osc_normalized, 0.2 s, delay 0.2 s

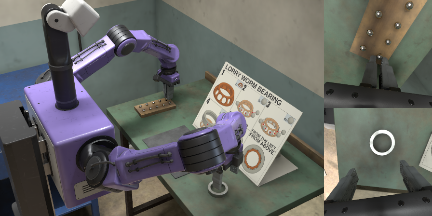R 463 -252 963, 0 1 -100, 95 32 1, 87. L 602 362 896, 0 0 -100, -24 97 0, 11. Base. Camera -204 -1033 1911, 40 73 -56, 87 -49 -1

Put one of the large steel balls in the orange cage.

[0.000, 0.000, 0.000, 0.000, 0.000, 0.000, -0.85, -0.051, -0.250, 0.045, -0.001, 0.005, 0.016, 0.82, 0.000, 0.000, 0.000]
